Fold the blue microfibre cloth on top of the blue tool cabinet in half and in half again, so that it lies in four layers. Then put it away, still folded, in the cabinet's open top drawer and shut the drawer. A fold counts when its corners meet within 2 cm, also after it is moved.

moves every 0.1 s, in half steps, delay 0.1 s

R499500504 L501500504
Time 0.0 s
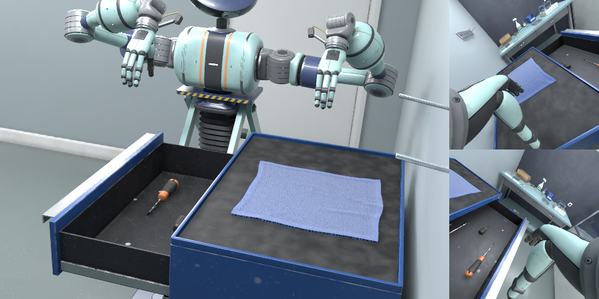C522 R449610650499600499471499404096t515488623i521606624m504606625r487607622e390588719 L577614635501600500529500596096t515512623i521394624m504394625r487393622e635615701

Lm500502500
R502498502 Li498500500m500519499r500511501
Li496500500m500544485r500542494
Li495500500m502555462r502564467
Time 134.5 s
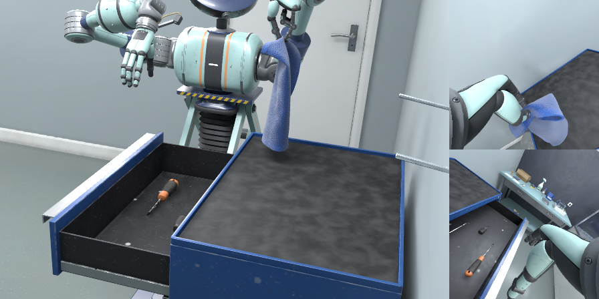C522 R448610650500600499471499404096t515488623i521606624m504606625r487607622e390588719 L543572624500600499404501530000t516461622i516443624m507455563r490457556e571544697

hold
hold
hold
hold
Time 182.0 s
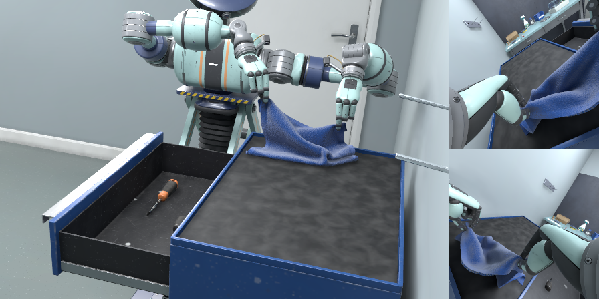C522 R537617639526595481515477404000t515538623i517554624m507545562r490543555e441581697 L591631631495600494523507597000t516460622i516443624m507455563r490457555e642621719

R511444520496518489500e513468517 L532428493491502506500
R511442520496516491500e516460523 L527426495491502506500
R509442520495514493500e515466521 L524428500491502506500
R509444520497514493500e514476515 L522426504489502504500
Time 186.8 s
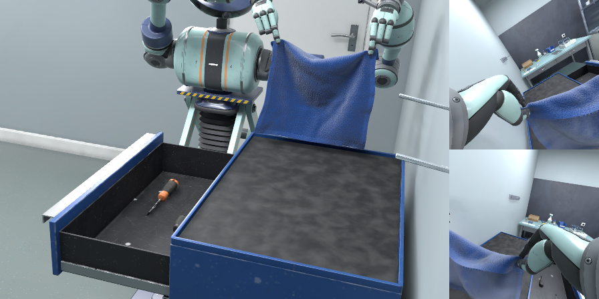C522 R542579650534586462475469408000t516538624i519554625m507545562r490543555e454552718 L605579630482594470525534591000t517460622i517442624m507455563r490457555e639609710

hold
hold
R497518495497500504500 L497516495
R494538487495502505500 L493536484
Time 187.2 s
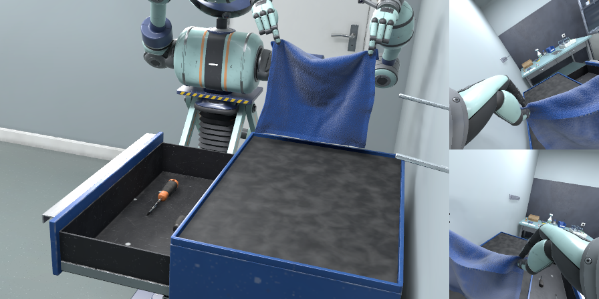C522 R542579650534586462475469408000t516538624i519554625m507545562r490543555e454552718 L605579630482594469525534591000t517460622i517442624m507455563r490457555e639610710

R492550474495502507500 L491550472
R490554466495502507500 L488554463
R487556457495502507500 L488556455
R484556452495502505500e491556448 L486554451
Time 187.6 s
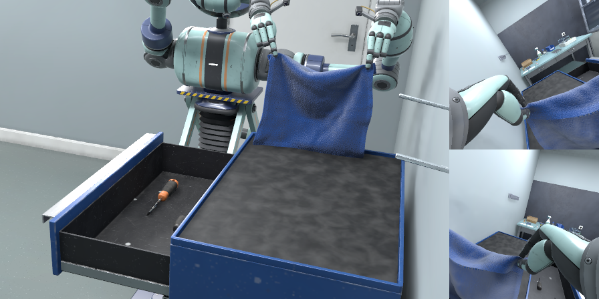C522 R541589645529586458475465410000t516538624i519554625m507545562r490543555e454555715 L603589624482594470525534591000t517460622i517442624m507455563r490457555e640613711

R483554450497502504500e487568439 L485552449
R483554448497502504500e485574438 L485552447
R483552446497500506500e489570445 L485550447
R485554449499500506500e489576447 L485552449
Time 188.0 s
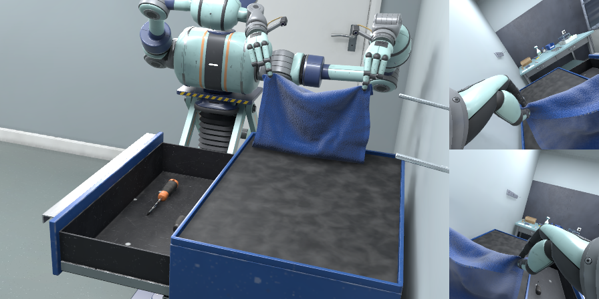C522 R537600633526586456475462411000t516538624i519554625m507545562r490543555e453565706 L600600613482594470525534591000t517460622i517442624m507455563r490457555e640614710

R483552448499500506500e492576454 L483552448
R483552448e493576458 L483550448
R483552448497500504500e496570465 L485550447
R485548449497500504500e500570467 L485548449
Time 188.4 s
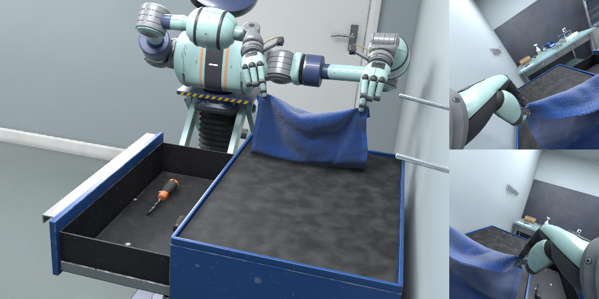C522 R533613620523587455477460411000t516538624i519554625m507545562r490543555e451581696 L596613599482594470525534591000t517460622i517442624m507455563r490457555e638612705

R484546450499500504500e501574470 L484548450
R482546452499502504500e504566476 L484544450
R482546452 L484546450e467478445
R484544452500500502500e511556484 L484544452
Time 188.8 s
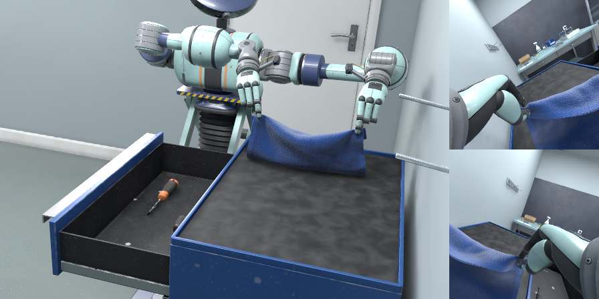C522 R529624608519587455477459412000t516538624i519554625m507545562r490543555e452592692 L593624587482594470525534591000t517460622i517442624m507455563r490457555e634610699

R489538461e511560484 L487534461
R491528472500500502500e510554488 L491528472
R494514487500500502500e509530494 L496514487
Re509518496
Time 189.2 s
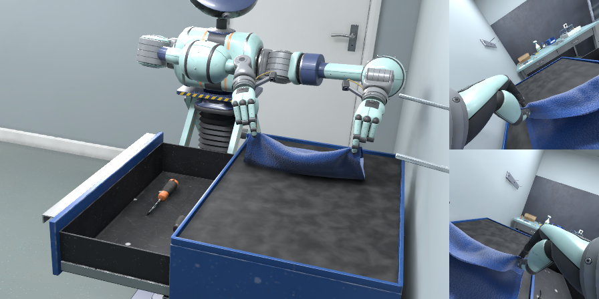C522 R527631600519587455478459412000t516538624i519554625m507545562r490543555e453599690 L590631579482594470525534591000t517460622i517442624m507455563r490457555e631609694

L499496506
hold
hold
hold
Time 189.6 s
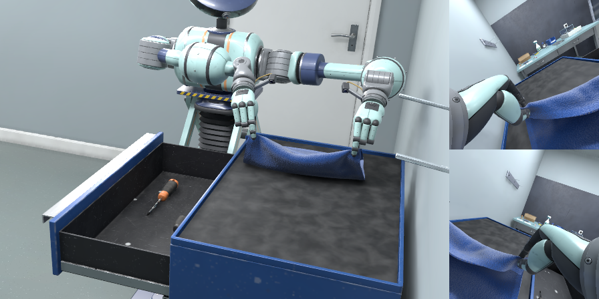C522 R527631600518587455478459412000t516538624i519554625m507545562r490543555e453600690 L590631579482594470525534591000t517460622i517442624m507455563r490457555e631609694

hold
R505496519506498499500 L506498521504500499500
R510496534514496501500 L511496539509500496500
R514498547520494500500 L517496552512500492500
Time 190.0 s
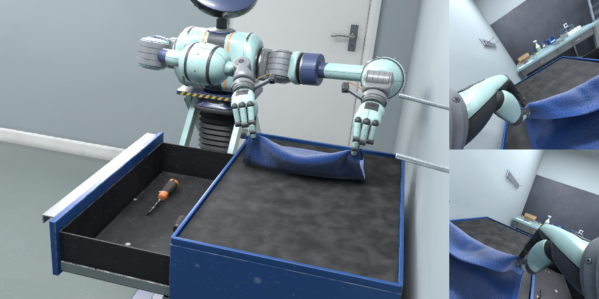C522 R527631601519588456479460411000t516538624i519554625m507545562r490543555e453599690 L590631580482594471525533591000t517460622i517442624m507455563r490457555e632609695

R517500554525494498500 L518498558512502492500
R515502553525494498500 L518504560514502492500
R517506552524494500500 L518506558516502493500
R516510550522494500500 L517508554518500491500
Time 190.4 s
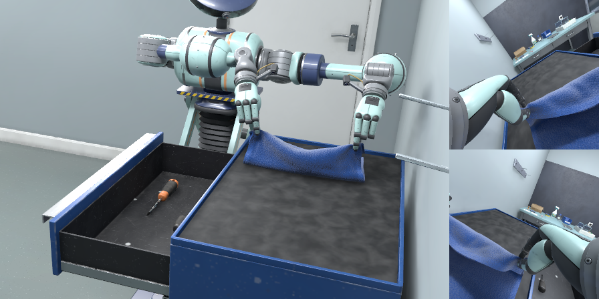C522 R530632611521594472482475405000t516538624i519554625m507545562r490543555e452597690 L594632592488597479527524593000t517460622i517442624m507455563r490457555e635611700

R516512548520496500500 L516510550520500491500
R514512545521496498500 L514512549519502493500
R515514543520496500500e508506499 L516514548518502493500
R512514537516496499500e506496501 L513514541515500495500
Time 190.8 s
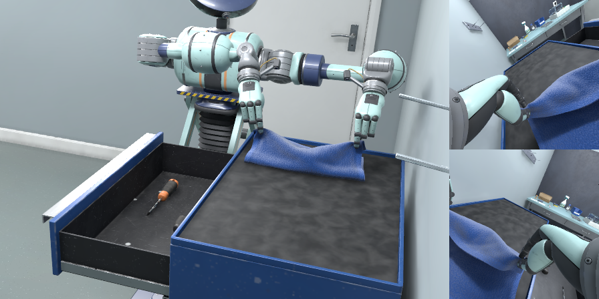C522 R533634621522597488486491401000t516538624i519553625m507545562r490543555e452597690 L597634603493599492529509595000t516460622i517443624m507455563r490457555e637613704

R511510530512496500500 L510510534513500496500
R505504519 L506504521
L503500509502500498500
hold
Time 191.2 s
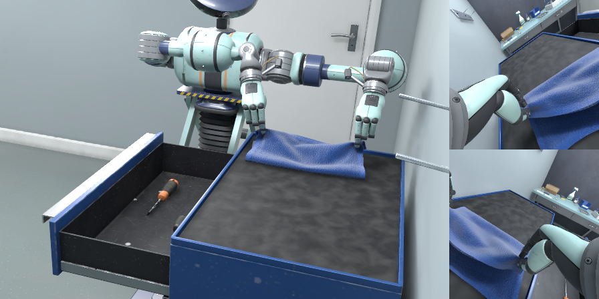C522 R535637628522598497488500401000t516537624i519553625m507545562r490543555e453595691 L600637610496600501529500596000t516460622i517443624m507455563r490457555e638614706

hold
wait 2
L499498504
hold
R498502510506496499500 L501504508504498499500
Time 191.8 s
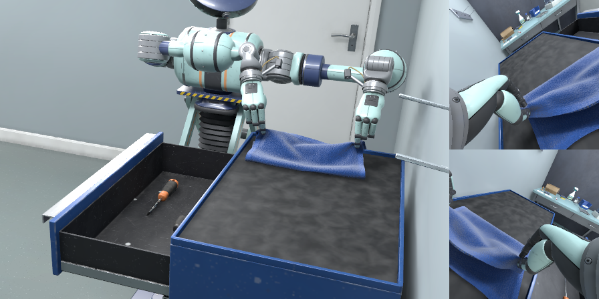C522 R535637628522598497488500401000t516537624i519553625m507545562r490543555e453595691 L600637609497600501529500596000t516460622i517443624m507455563r490457555e638614706

R493510519514490501500 L501512518513494496500
R490516525520486504500 L499520526519492493500
R489520527521484506500 L499522526521492494500
R492522523521484506500 L500524522519494493500
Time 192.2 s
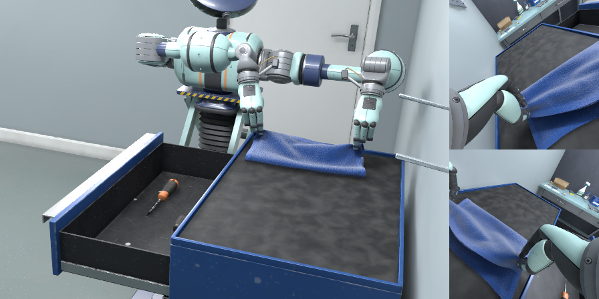C522 R533640632519598511497512401000t516537624i519553625m507545562r490543555e451597690 L599641614500599513524488596000t516460622i517443624m507455563r490457555e638613705

R493522519519486507500 L499524518516496493500t501486495
R496516513513490506500 L498518512511496494500
R499508508 L499508508
Li502516494
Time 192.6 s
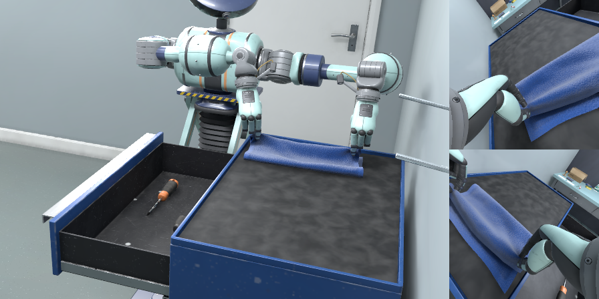C522 R532644634514597522503521402000t516537624i519553625m507545562r490543555e452599690 L599645616503598521521479595000t516460623i517443624m507455563r490457555e637613704

hold
hold
R502496500510496500500 L498496498514500499500t501485494
R501492496520492500500e535506500 L497492493529502495500
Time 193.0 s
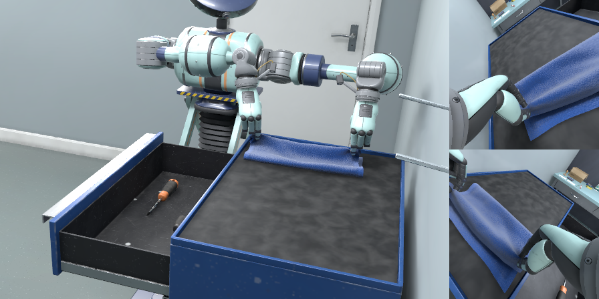C522 R532644635514596524504524403000t516537624i519553625m507545562r490543555e453600690 L599645617504597525520475595000t516460623i517443624m507455563r490457555e636612702

R501492494524490500500e546500502 L494492489538502493500e441450418
R501490496522490500500 L496492491534500492500
R502492500513492498500 L496490497521500496500
hold
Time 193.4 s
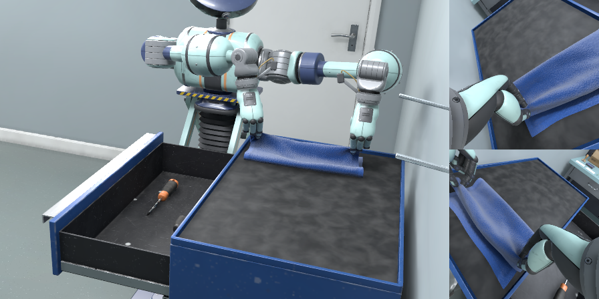C522 R532642633512591539511538408000t516537624i519553625m507545562r490543555e459599690 L598643615508588546520453586000t516461623i517443624m507455563r490457555e628605691

R501498508500500500500 L501498506
hold
R499500504
hold
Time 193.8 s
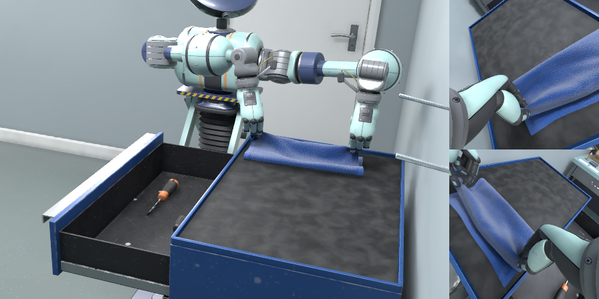C522 R532642634512591539511538408000t516537624i519553625m507545562r490543555e459599690 L599643615508588546520453586000t516461623i517443624m507455563r490457555e628605691

R497500504
R499500504
R499500504
hold
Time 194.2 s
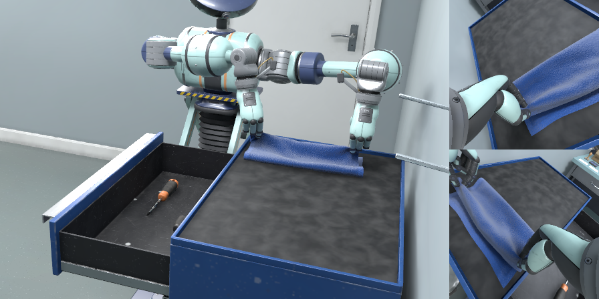C522 R532642633512591539511538408000t516537624i519553625m507545562r490543555e459599690 L598643615508588546520453586000t516461623i517443624m507455563r490457555e628605691

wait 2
Rt500512495i499490495m500499503r500499503 Lt500492497i501509497m500500502r500501503
Rt499498499i497505499m500498507r500499505 Lt499506500i499496500m500500504r500501505
Rt499489500i496515501m500499507r500496507 Lt499516501i499487501m500502508r500504507
Rt501487501i498516501r500497507 Lt499517502i499485501m499501509r500502507
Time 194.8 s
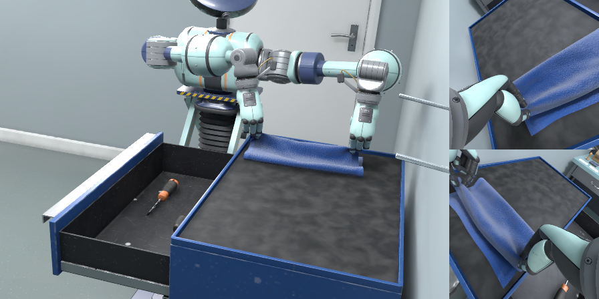C522 R532642633512591539511538408000t514536623i517556624m507543567r490542559e459599690 L599643615508588546520453586000t516463623i516441624m507456566r490458559e628605691

Rt500488501i498513501m500500502r500499506 Lt500513501r500501506
Rt500495500i499505500m500500502 Lt500505500i499496500
Rt500499500i500501500 Lt500501500m500500502
Rm499500502
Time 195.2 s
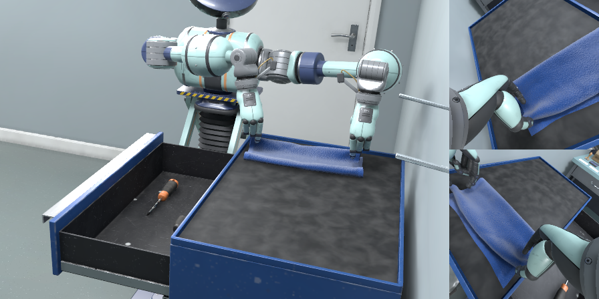C522 R532642633512591539511538408018t515524624i515570625m507544570r490540566e459599690 L599643615508588546520453586021t515478624i515428626m506457573r490460566e628605691

Rm499500502
Ri500499500m500500502
Rm500500502
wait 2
R499496506 L501496504
R499484506 L501480506
R501472508 L501466508498500500500t500501500i500499500
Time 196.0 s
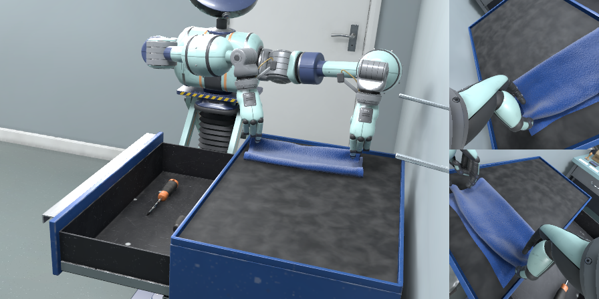C522 R532642633512591539511538408017t515524624i515570625m506543574r490540566e459599690 L599643615508588546520453586020t515478624i515428625m506457574r490460566e628605691

R500472512494500499500 L500468510490498500500
R499478514486500498500 L502478513481494503500
R499484514480498498500 L503484515475492504500
R501486516476498498500 L503486517471492503500
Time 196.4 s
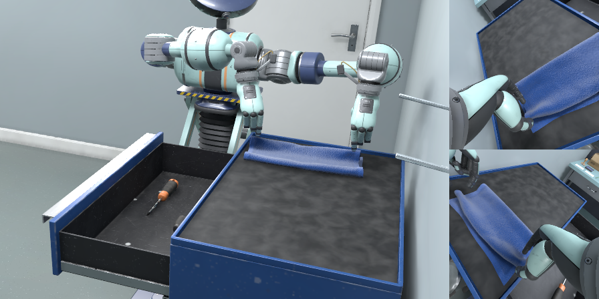C522 R532638634513593535511534407017t515524624i515570625m506543574r490540566e457596691 L599638616506591540518459590022t515479624i515427625m506457575r490460566e630605693

R501488518474498495500 L501488516469492503500
R498488520472498495500 L501490516469492505500
R498488520474500497500 L501490516469492505500
R500488520476500498500 L503492519471492503500
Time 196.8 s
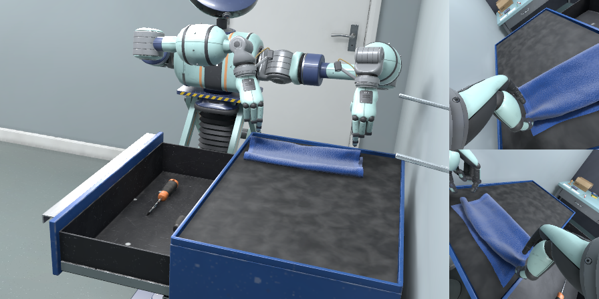C522 R532635637515597518513516402017t515524624i515570625m506543574r490540566e448593692 L599635618503598519513481597022t515479624i515427625m506457575r490460566e636611703

R503492519480498496500 L503492517475494502500
R501494514486498498500 L502494513481496503500
L499496506
R500498502498500500500
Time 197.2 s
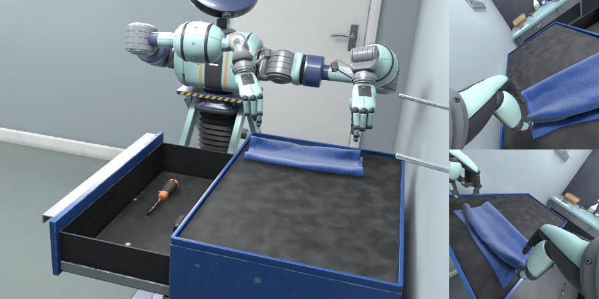C522 R532634640517599503514501401017t515524624i515570625m506543574r490540566e443590693 L599634620501600501509499600022t515479624i515427625m506457575r490460566e640617711

hold
hold
hold
hold
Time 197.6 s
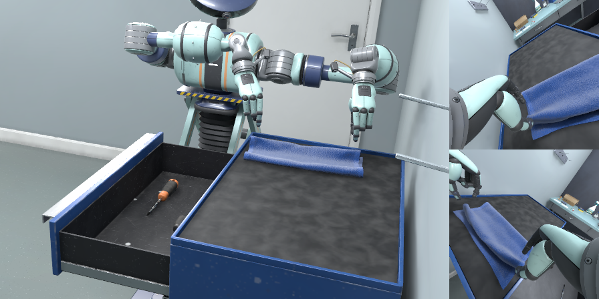C522 R532634639517598502514500401017t515524624i515570625m506543574r490540566e443590693 L599634620500600500509500600022t515479624i515427625m506457575r490460566e640617712

R501498504
R501498504
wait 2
R503514496500514498500t500498500i500501500 L508516503500508500500t500499500i500501500
R504530489499528496500 L515534505500516500500
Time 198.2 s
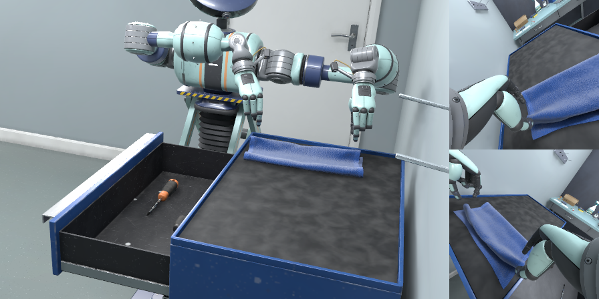C522 R532634639517598502513500401017t515524624i515570625m506543574r490540566e443589693 L599634620501600500509500600022t515479624i515427625m506457575r490460566e640617712

R506538487499534496500i500501500 L519544505500520502500
R506536487501534496500 L518542501500518502500i500501500
R502532486500522498500 L509536497
R500528488 L499528492500504500500
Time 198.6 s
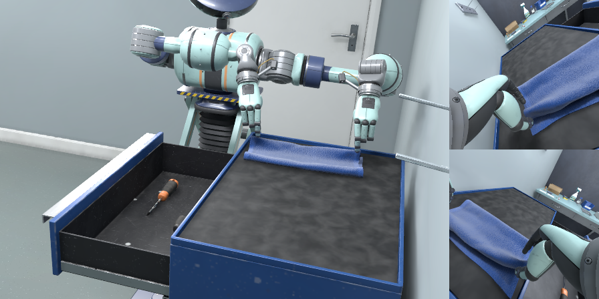C522 R534642636521598498489500401020t515522624i515571625m506543574r490540566e448591692 L602643620500600500522500598020t515478624i515428625m506457575r490460566e642620716

R497524485 L496518487
R499520486500500500500 L495510485
R499512486 L497508485
R499508486e501532492 L497508485
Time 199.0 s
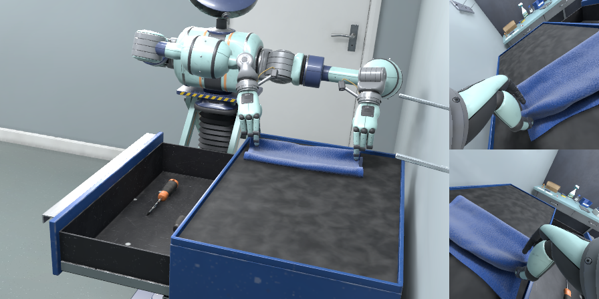C522 R533646632521598498488500401020t515522624i515571625m506543574r490540566e449595691 L601647617500600500523500597020t515478624i515428625m506457575r490460566e641619715

R496510487e497540491 L498508487
R496512489e499538492 L496510491
R497514491e501530494 L497514493
R499512494e501524496 L501514496
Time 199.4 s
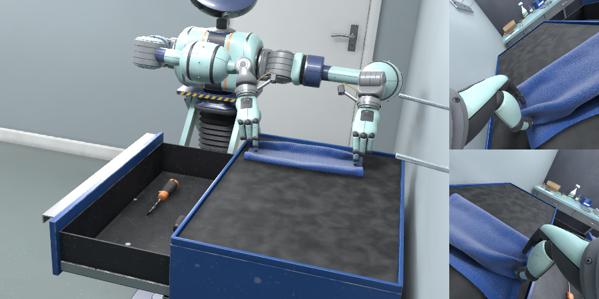C522 R532649628521598498488500401020t515522624i515571625m506543574r490540566e449600690 L600650613500600500523500597020t515478624i515428625m506457575r490460566e641618712

R500508500
hold
R500500502
hold
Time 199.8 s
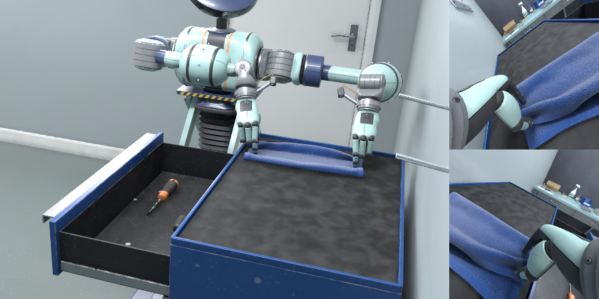C522 R532650628521598498488500401020t515522624i515571625m506543574r490540566e450601689 L601651613500600500523500597020t515478624i515429625m506457575r490460566e641618712

hold
Ri499501500
R501500504t500497500i499504500 Lt500502500i500497500
R503500507500502500500t500496500 L501502504t500503500i499497500
R503500509500504500500t500495500i500505500 L501502506t500505500i499495500
R503502509t500494500i500507500 L503502509t500506500i499494500
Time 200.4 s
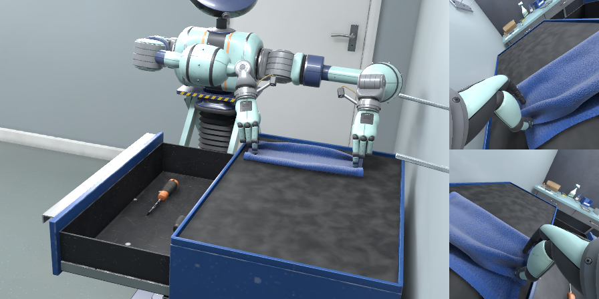C522 R532650628521598498487500401022t515521624i515573625m506543574r490540566e450601689 L601651613500600500523500597021t515478624i515428625m506457575r490460566e641618712

R503502509500502500500t500495500 L503500509t500506500i500494500
R503500509500502500500t500493500i500508500 L503500509t500507500i500492500
R503500509500504500500t500493500 L503502509
R503502509t500491500i500508500 Lt500506500i500492500
